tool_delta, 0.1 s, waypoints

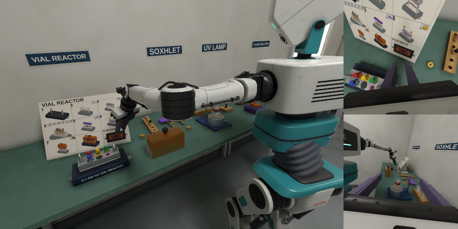R 520 247 1024, -96 7 -28, -28 -2 96, 128. L -283 386 711, -44 84 33, 60 0 80, 27. Base. Camera 1331, -2 41 91, 100 5 0

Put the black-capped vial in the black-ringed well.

R500500500 L508573512499502500500
